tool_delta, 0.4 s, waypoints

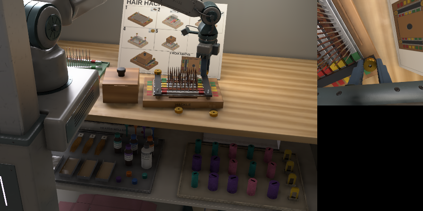R 186 650 1411, 0 100 0, 35 0 94, 26. Base. Camera 716, 1 49 87, 100 -2 0

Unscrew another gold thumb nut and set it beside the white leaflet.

R501500500500500386474
